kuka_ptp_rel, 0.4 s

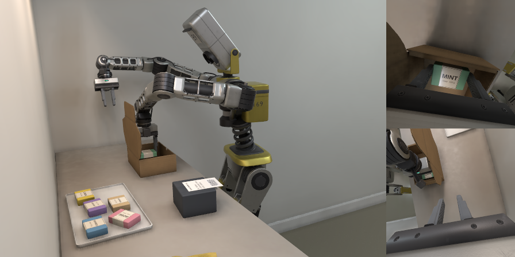R joints 115 23 -120 42 -36 94 -86, 571 -186 1145, -9 41 -91, 98 20 -1, 30. L joints 103 0 -116 83 -72 66 -1, 420 -53 933, 0 0 -100, -98 -21 0, 79. Torso joints 439. Base. Camera 463 1403 1371, -18 -96 -23, -98 19 -4

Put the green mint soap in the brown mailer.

L: PTP_REL {A1 -2.62, A2 -0.83, A3 -1.66, A4 -1.00, A5 -1.91, A6 -2.04, A7 0.42}
L: GRIP(69.4)
